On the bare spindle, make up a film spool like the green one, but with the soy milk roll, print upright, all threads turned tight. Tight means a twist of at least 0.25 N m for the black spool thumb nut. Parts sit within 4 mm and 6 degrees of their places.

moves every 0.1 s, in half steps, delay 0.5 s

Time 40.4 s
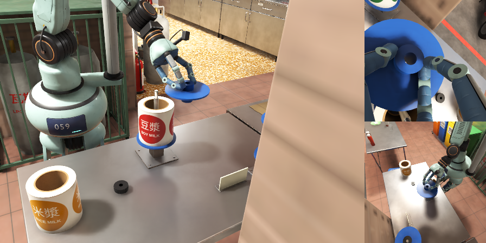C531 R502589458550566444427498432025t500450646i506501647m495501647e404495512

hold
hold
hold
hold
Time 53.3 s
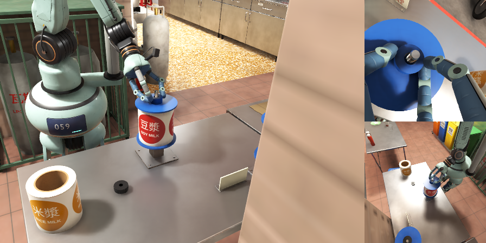C531 R480607467542566437418497442024t500450646i507501647m496501647e403495513

R500502500
hold
R500502500
hold
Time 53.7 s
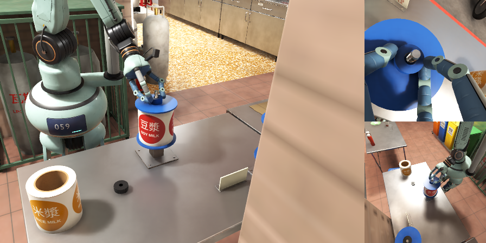C531 R480608467542566437418497442025t500450646i507501647m496501647e404495513

R500500500
R501498499
hold
R497496500
hold
R499498501
R501502501
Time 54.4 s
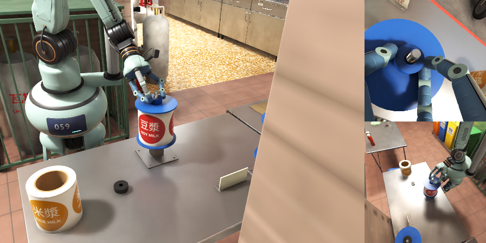C531 R480608467542566437418497442024t500450646i507501647m496501647e404495513

hold
R500502500
R499502501
R499502501
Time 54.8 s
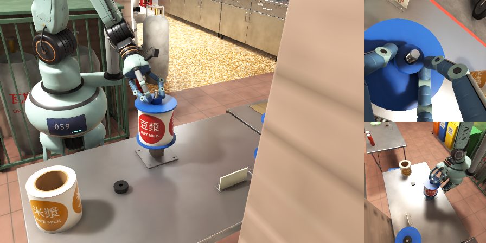C531 R479607467542566437418497442025t500450646i507501647m496501647e403495513

R500502500
hold
R501500501
R504498501
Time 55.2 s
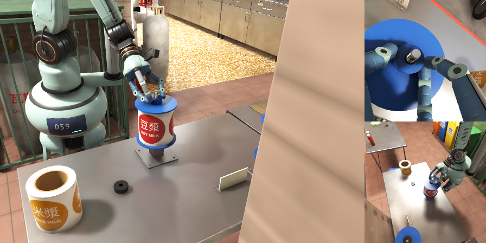C531 R480608467542566437418497442024t500450646i507501647m496501647e404495513

hold
R503496497
R501496496
hold
R500500500
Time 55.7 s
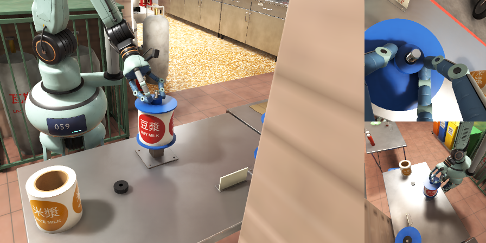C531 R480608467542566437418497442024t500450646i507501647m496501647e404495513

R500502500
hold
R500502500
R500502500
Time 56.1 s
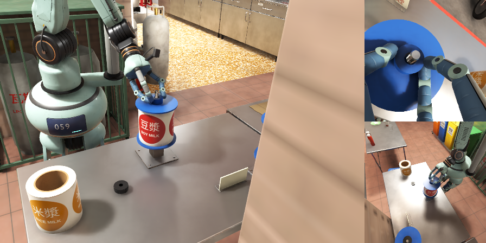C531 R480607466542566437418497442024t500450646i507501647m496501647e404495513

R500504500
hold
R499502501
R499500501
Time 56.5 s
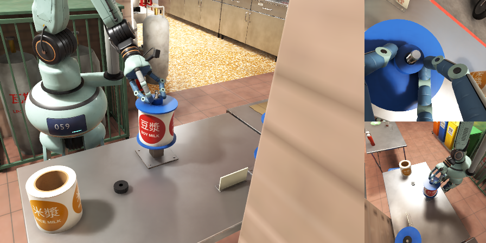C531 R480608466542566437418497442024t500450646i507501647m496501647e404495513

R499498499
R500498497
R500498497
R497496500
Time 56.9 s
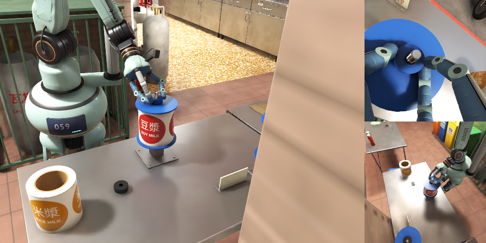C531 R480608466542565437418497442024t500450646i507501647m496501647e404495513

hold
R497500500
R500502500
R500504500
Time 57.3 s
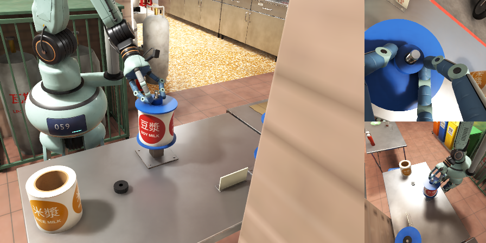C531 R480608466542566437418497442024t500450646i507501647m496501647e404495513

hold
R500502500
R500502500
hold
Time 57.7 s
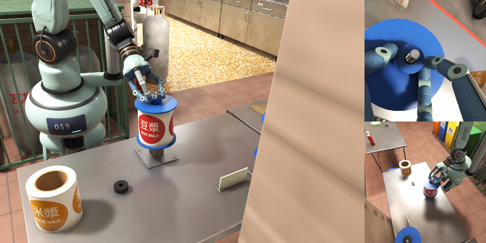C531 R479608466542566437418497442024t500450646i507501647m496501647e403495513

hold
R499498501
R497498503
R499498501
R500496503
hold
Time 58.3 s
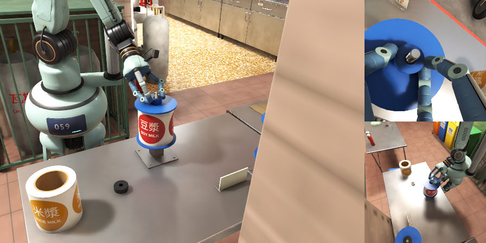C531 R480608466542566437418497442024t500450646i507501647m496501647e404495513

R501500501
hold
R501502501
R499502501
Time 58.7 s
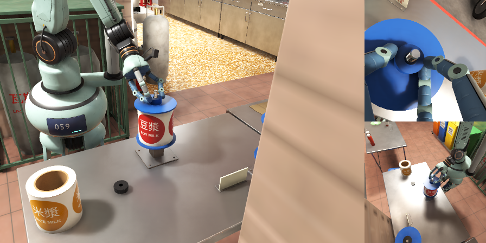C531 R479608467542566437418497442024t500450646i507501647m496501647e403495513

R499502501
R500502500
R500502500
hold
